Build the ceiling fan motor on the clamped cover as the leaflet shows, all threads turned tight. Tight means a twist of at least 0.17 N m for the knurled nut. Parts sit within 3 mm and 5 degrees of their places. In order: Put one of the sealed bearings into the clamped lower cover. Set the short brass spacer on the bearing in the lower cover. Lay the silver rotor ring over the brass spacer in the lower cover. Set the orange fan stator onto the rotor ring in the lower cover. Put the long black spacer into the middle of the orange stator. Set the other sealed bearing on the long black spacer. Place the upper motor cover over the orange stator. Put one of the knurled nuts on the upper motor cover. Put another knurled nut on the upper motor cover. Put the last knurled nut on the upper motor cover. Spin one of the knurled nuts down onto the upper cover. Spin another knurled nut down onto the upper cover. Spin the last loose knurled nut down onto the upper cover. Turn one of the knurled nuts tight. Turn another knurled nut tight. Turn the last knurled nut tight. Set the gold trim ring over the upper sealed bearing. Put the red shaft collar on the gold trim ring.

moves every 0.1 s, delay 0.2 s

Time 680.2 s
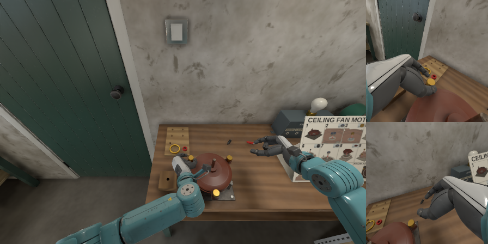C543 R568607330437565543556500583020t515522624i515572625m506544574e606601223 L506633333545557568584499445016t516475624i515430625m506457574e441611256 E500543

Li500504500
Lt499501501i500504500
Lt499503501i500504500
L500501501500502501500i500504500
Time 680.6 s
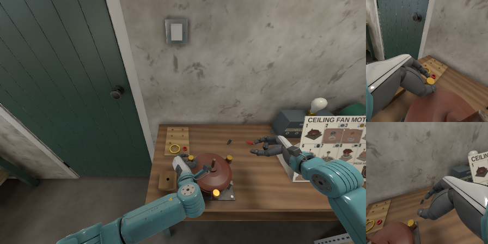C543 R568607330437564543556500583020t515522624i515572625m506544574e606601223 L507633333546557568583499445012t516472624i515433625m506457574e441611256 E500543

L499502503500514501500i500502500
L498502504500528500500t499489497i501511497m500500499
L497501504500535500500t500477492i503522491m500500497e441484516
L497500504500537500500t501468487i506531486e442476522
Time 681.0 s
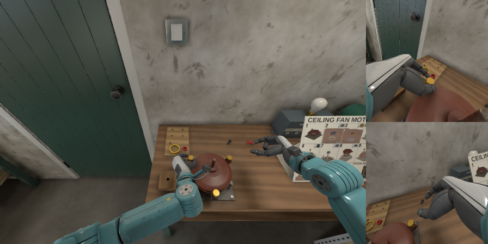C543 R568607330437564543556500583020t515522624i515572625m506544574e606601223 L507634334553558562576500435011t518472624i515435626m506457574e432610257 E500543

L497500504500537500500i506529487m500500497e448469525
L497500504500537500500t500468487m500500497e457464529
L498500504500538499500t500469487i506529487m500500497e467457535
L498500504500535499500m500500497e478453539
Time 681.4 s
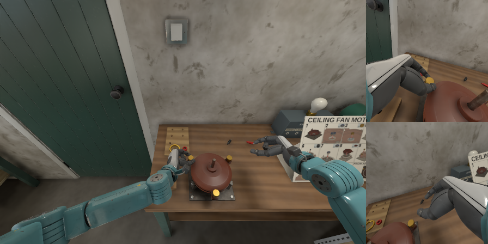C543 R568608330437564543556500583020t515522624i515572625m506544574e606601223 L507634334577558527533500406008t518470624i515437625m506457570e412598267 E500543

L498499503500522500500m500500497e490466528
hold
L498499500499502500500m500500497
hold
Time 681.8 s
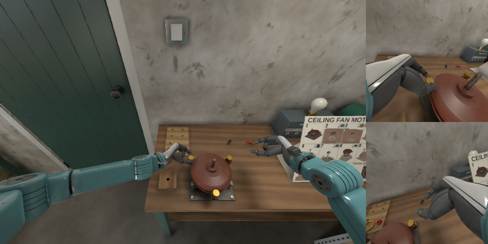C543 R568608330437565543556500583020t515522624i515572625m506544574e605601223 L507634334582558496495500400008t519470624i515438625m506457567e406586277 E500543

hold
Lt498469486m500499498
L499500500500507500500
L500500502500518500500
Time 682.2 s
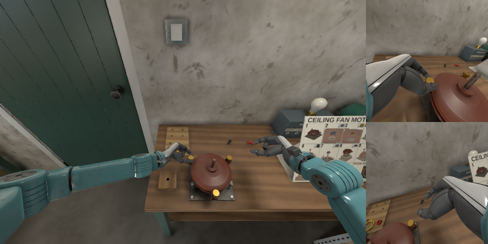C543 R568608330437564543556500583020t515522624i515572625m506544574e606601223 L507634335582557496495500400008t519470624i515438625m506456564e406586278 E500543

L500500503500527500500
L498500505500530500500
L496499506500530500500
L495499508500529501500t499473488m500499500
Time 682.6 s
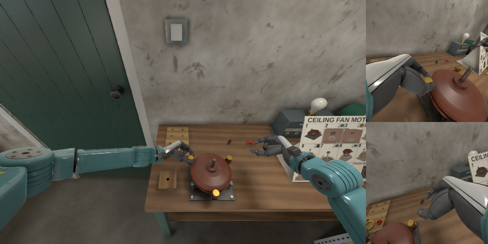C543 R568608330437564543556500583020t515522624i515572625m506544574e605601223 L508634334577556470463500407004t518467623i515438624m506456563e412571291 E500543

L495499508500523501500
hold
L492499507501503501500
hold
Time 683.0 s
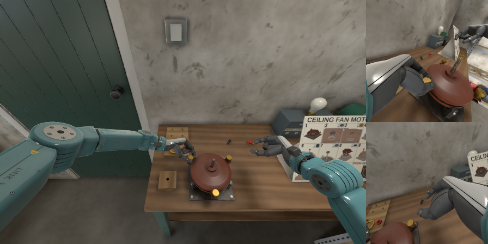C543 R568608330437564543556500583020t515522624i515572625m506544574e605601223 L508634334564556448437500423003t518466623i516441624m506455562e425566297 E500543

hold
L491498507t498480492i504520491
Lt499493498i501507498
Lt500501500i499500500
Lt499501500i499499500
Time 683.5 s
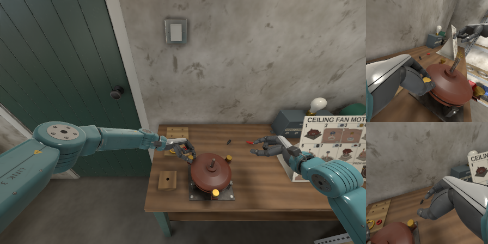C543 R568608330436564543556500583020t515522624i515572625m506544574e605601223 L508634334563557447436500423003t518466623i517440624m506455563e426566297 E500543

L493498506t499501499i500500499
L495499505t499501499i500501499
Lt499505499i500498499m500501502
Lt498507500i500495499m500501505
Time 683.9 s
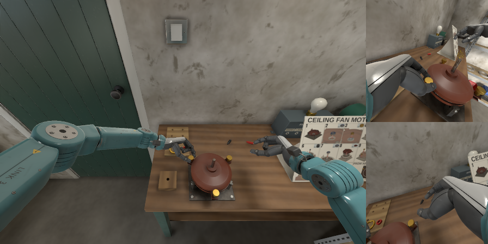C543 R568608330437564543556500583020t515522624i515572625m506544574e606601223 L507634335563557447436500423010t519470624i516435625m506455563e426565297 E500543

Lt497508501i500493500m500500506
Lt498504501i500495501m500500506
Lt498501501i499499501m500500506
L500499500i500501500m500501505
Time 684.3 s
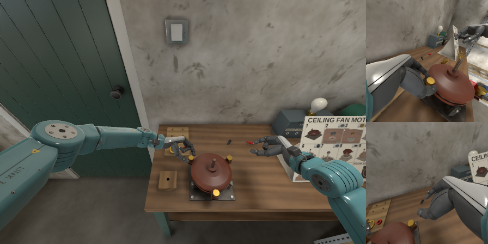C543 R568608330437565543556500583020t515522624i515572625m506544574e606601223 L507634335563557448436500423020t516478624i515429625m506455568e426565297 E500543

L498494502i500501500m500500502
L496487504m500500502
L494479505
L492474506
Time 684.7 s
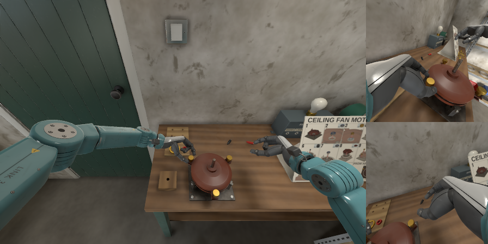C543 R568608330437564543556500583020t515522624i515572625m506544574e606601223 L506633336563557448436500423020t515478624i515429625m506456573e426565297 E500543

L494474505
L497479502
L499488500
L500495500
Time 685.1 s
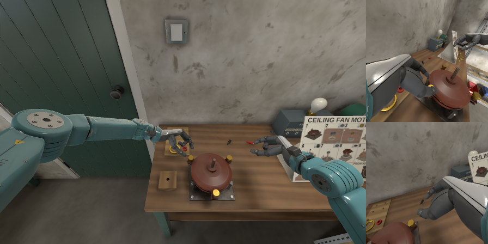C543 R568608330437564543556500583020t515522624i515572625m506544574e606601223 L504623338563557448436500423020t515478624i515428625m506456574e421557299 E500543

hold
hold
hold
Lt500501500i500499500m500500501
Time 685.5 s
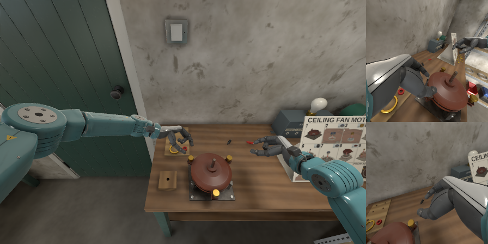C543 R568608330437564543556500583020t515522624i515572625m506544574e606601223 L503620338563557448436500423020t515478624i515428625m506456574e420554299 E500543

Lt500508501i501491502m499500509
Lt500520502i502479502m498486535
Lt500526500i506472499m498464547
Lt500526498i505479498m499442539
Lt500517497i506486497m502456517
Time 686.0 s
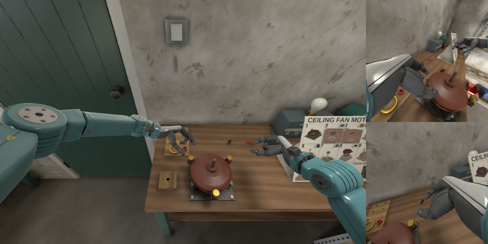C543 R568608330437564543556500583020t515522624i515572625m506544574e606601223 L503620338563557448436500423054t515495626i518408627m505445608e420555299 E500543

Lm502470503
hold
hold
L500492500
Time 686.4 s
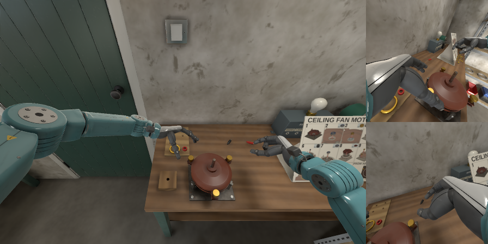C543 R568608330437564543556500583020t515522624i515572625m506544574e606601223 L503620338563557448436500423096t515512623i523395624m506396626e420555299 E500543

L500484500
L500477500
L500474500
L500475500
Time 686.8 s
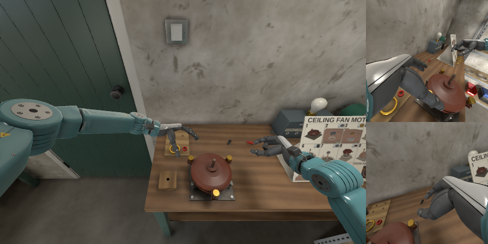C543 R568608330437564543556500583020t515522624i515572625m506544574e606601223 L503614338563557448436500423096t515512623i523394624m506394626e419550299 E500543

L500479500
L500488500
hold
hold
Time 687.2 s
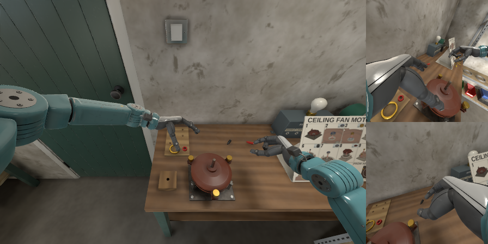C543 R568608330437564543556500583020t515522624i515572625m506544574e606601223 L503605338563557448436500423096t515512623i524394624m506394626e417544299 E500543

hold
L501500499
L504500498500499498500
L509500496499498496500
L512500494499498494500e496515498
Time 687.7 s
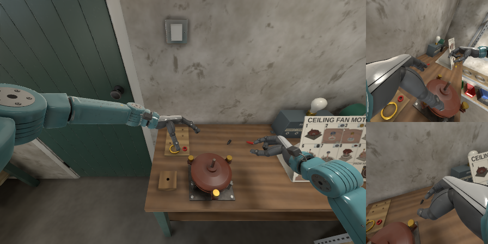C543 R568608330437564543556500583020t515522624i515572625m506544574e606601223 L504605338564557448436501423096t515512623i524394624m506394626e416544299 E500543

L516498492499497493500e495519497
L518497492499496491500
L520494492499494489500
L520493493498493488500
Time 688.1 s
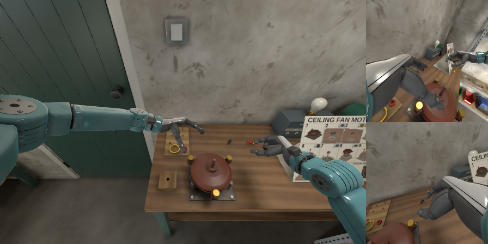C543 R568607330437564543556500583020t515522624i515572625m506544574e606601223 L511604335571549450440506420096t515512623i524394624m506394626e415551298 E500543

L518490494497491488500
L515487497497489488500
L511485499497487488500
L504484503497486488500
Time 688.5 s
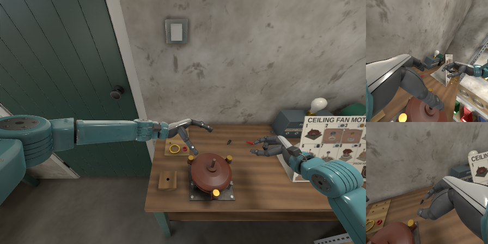C543 R568608330437564543556500583020t515522624i515572625m506544574e606601223 L519600333584534459452513413096t515512623i524394624m506394626e412562294 E500543

L496483507496484489500
L488484511496483491500
L479487513496482493500
L470490515495481494500
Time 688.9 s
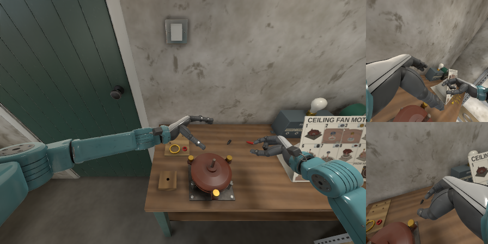C543 R568608330437564543556500583020t515522624i515572625m506544574e606601223 L519592336596519478475514404096t515512623i524394624m506394626e407576285 E500543

L462493516495480496500
L454497515495480499500
L448501512494480501500e486525460
L443504509494481503500e487522459
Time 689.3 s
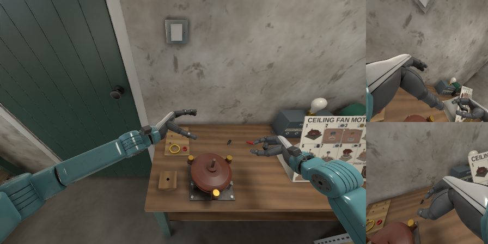C543 R568608330437564543556500583020t515522624i515572625m506544574e606601223 L506589343599513501500508400096t515512623i524394624m506394626e403586275 E500543

L439507505494482505500e487518459
L438509500494483508500e486512459
L439510495494485509500e487508460
L440510491494486510500e487505462
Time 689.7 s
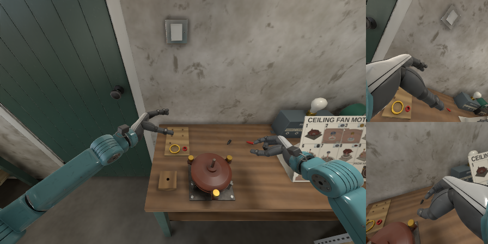C543 R568607330437564543556500583020t515522624i515572625m506544574e606601223 L478592346593523529529499404096t515512623i524394624m506394626e395596254 E500543

L443510488494488511500e488502464
L447508485494489512500e489500467
L452507483494491512500e490497469
L457506482494492511500e491496472
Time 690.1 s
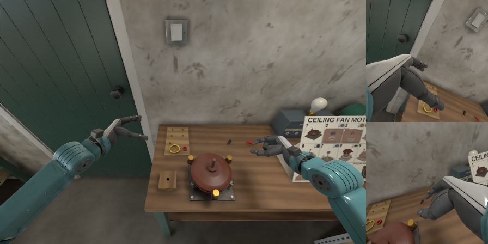C543 R568607330437564543556500583020t515522624i515572625m506544574e606601223 L456597342583537541545497411096t515512623i524394624m506394626e391597242 E500543

L462504482495494511500e492494476
L468503483495495510500e492494479
L473502484496496509500e493494483
L479501487496497508500e495496486
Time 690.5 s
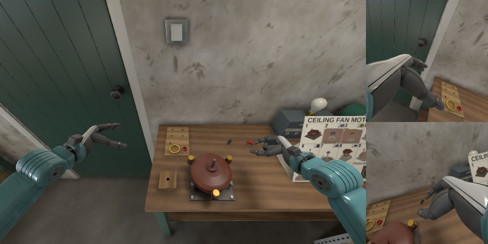C543 R568608330437564543556500583020t515522624i515572625m506544574e606601223 L437600335571554545555498416096t515512623i524394624m506394626e387595230 E500543

L484501489497498506500e496496490
L489500492498499504500e497496493
L494501495499499503500
L498500499
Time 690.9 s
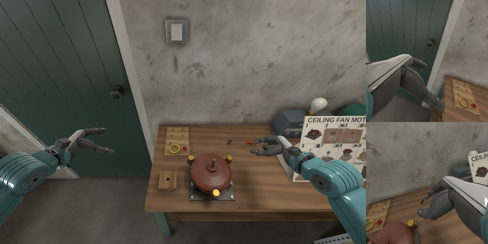C543 R568607330437564543556500583020t515522624i515572625m506544574e606601223 L428600329563563545558500419096t515512623i524394624m506394626e384592223 E500543

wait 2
L500500500
hold
L504502502499502501500t500490501i500505501m500504499
L512508507498504505500t500484501i500510501m500510499
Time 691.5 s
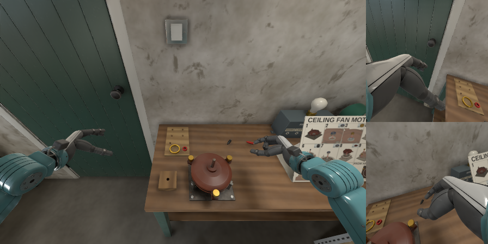C543 R568607330437564543556500583020t515522624i515572625m506544574e606601223 L428600328562564545559500419096t515512623i524394624m506394626e384592222 E500543

L521515512498506509500t500485501i500512501m500511500
L529520516497509512500t500494500i500511500m500513500
L534522519496511513500t500496500i500504500m500506500
L536523520496511514500t500498500i500504500m500505500
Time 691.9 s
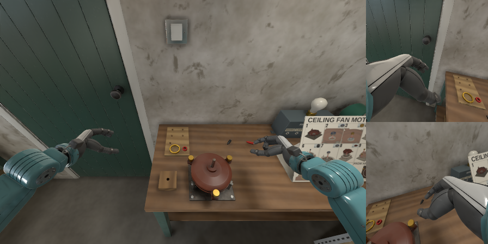C543 R568607330437565543556500583020t515522624i515572625m506544574e606601223 L435606332558573537551504414075t515497624i523408626m506406625e386594232 E500543

L536524520497511514500t500495500i501500500m500501500
L536524519497511514500t500492500i500502500m500502500
L536524519496511514500t500500501i500499500m501500500
L537524519496511514500t500503500i500502500m500501500
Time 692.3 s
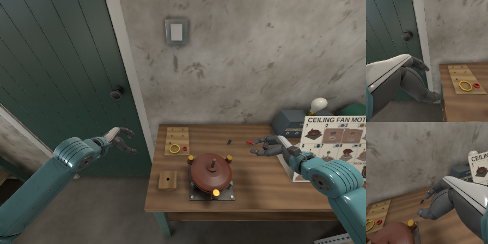C543 R568607330437565543556500583020t515522624i515572625m506544574e606601223 L450617341547585525535507407066t515492624i524410626m506410625e395599248 E500543

L537524519496511514500i500501500m500501500
L537524519497511515500
L536524519497511515500
L537525519496511514500
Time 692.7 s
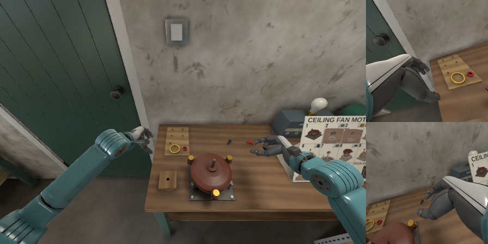C543 R568607330437565543556500583020t515522624i515572625m506544574e606601223 L465627348531594513518507402068t515495624i524411626m506411625e409600263 E500543

L537525519496511514500
L537525519497511514500
L534523518497510513500
L528519515497508510500
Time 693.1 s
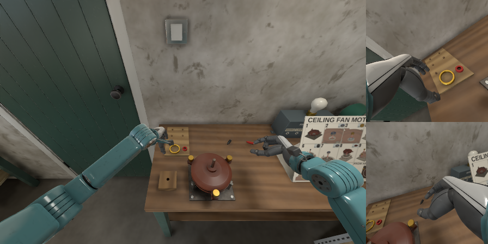C543 R568607330437565543556500583020t515522624i515572625m506544574e606601223 L478637355514599504503504400068t515495624i524411626m506412625e421598273 E500543

L519513510498505507500
L509506504
hold
L499500500501500500500
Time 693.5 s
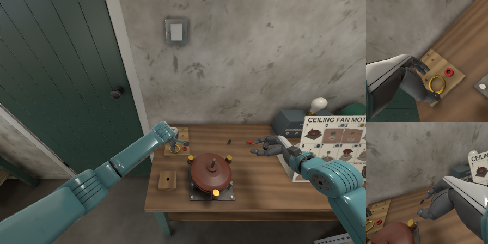C543 R568607330437565543556500583020t515522624i515572625m506544574e606601223 L488644360500600499492499400068t515495624i524411626m506412625e437593282 E500543

hold
L500501500
L500509501
L499518501
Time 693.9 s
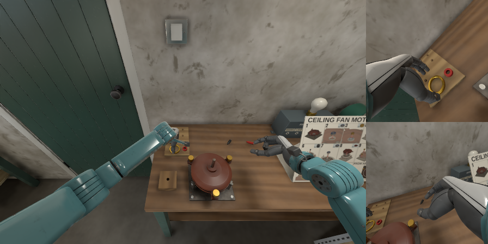C543 R568607330437564543556500583020t515522624i515572625m506544574e606601223 L488644361500600500492500400068t515495624i524411626m506412625e437593281 E500543

L499520501
L500516500
L500510500
hold
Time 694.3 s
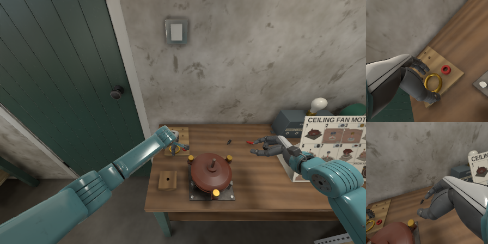C543 R568607330437565543556500583020t515522624i515572625m506544574e606601223 L488651361500600500492500400068t515495624i524411626m506412625e438594281 E500543

hold
Lt500497500i500501500m500502501
Lt500494500i500504500m500505500
hold
Lt500495500i500504500m500505500
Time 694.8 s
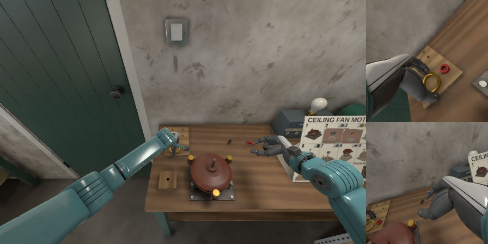C543 R568607330437564543556500583020t515522624i515572625m506544574e606601223 L488652361500600501492501400065t515493624i524413626m506413625e439595280 E500543

Lt500495500i500504500m500505500
Lt500501500i500504500m500505500
Lt500501500i500504500m500505500
Li500505500m500505500
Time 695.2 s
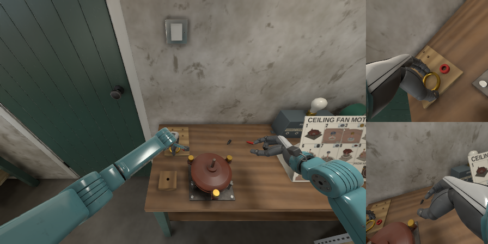C543 R568607330437564543556500583020t515522624i515572625m506544574e606601223 L488652361500600501492501400056t515489624i524417626m506419625e439595280 E500543

Lm500499500
Li500505500
Li500505500
Li500505500
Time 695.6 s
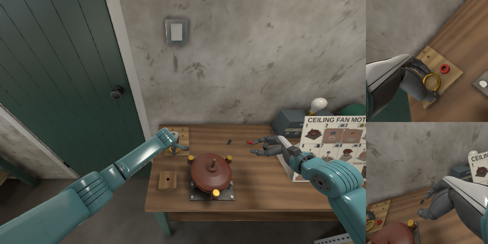C543 R568607330437564543556500583020t515522624i515572625m506544574e606601223 L488652361500600501492501400055t515490624i524420626m506419625e439595280 E500543

Lt500498500i500501500
Lt500494500i500502500m500503500
Lt500492500i500503500
Lm500504500
Lt501493499i499505499
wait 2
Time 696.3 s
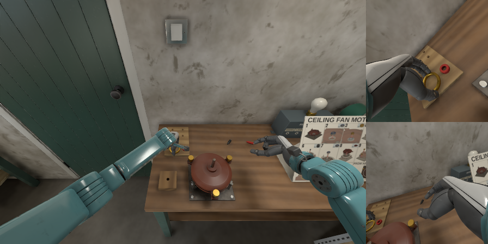C543 R568607330437564543556500583020t515522624i515572625m506544574e606601223 L488652361500600501492501400052t515488624i524421626m506421625e439595280 E500543

Lt501493500
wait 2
L500500499
L500499499
L500497500
L500495500e497496503
L500493501
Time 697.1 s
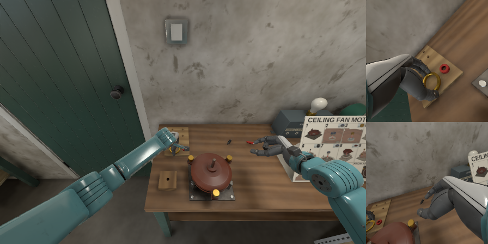C543 R568607330437564543556500583020t515522624i515572625m506544574e606601223 L488652361500600500492500400052t515488624i524421625m506421625e439595280 E500543

L500494500
L500496500
L500498500
hold
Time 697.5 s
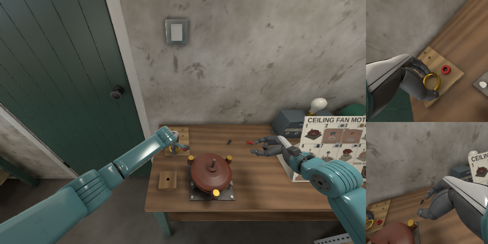C543 R568608330437565543556500583020t515522624i515572625m506544574e606601223 L488650361500600500492500400052t515488624i524421625m506421625e438594281 E500543

hold
L501490500500501500500
L502478499500502500500
L505466495500506500500
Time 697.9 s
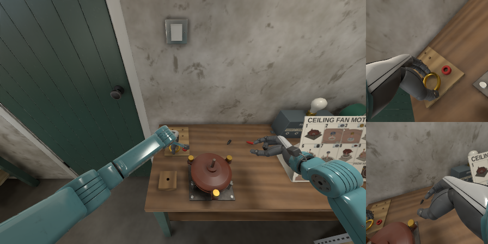C543 R568608330437565543556500583020t515522624i515572625m506544574e606601223 L488649361500600500492500400052t515488624i524421625m506421625e438594281 E500543

L510459490500510500500
L514454486500514500500
L516451485500517501500
L516451484500518501500
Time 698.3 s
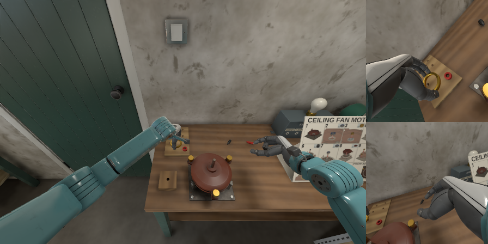C543 R568608330437564543556500583020t515522624i515572625m506544574e606601223 L491634358500600501482501402052t515488624i524421625m506421625e434592283 E500543

L517453484499518500500e495483513
L517462483499518500500
L518471483499519500500t499493500i500505500
L519481483499519500500
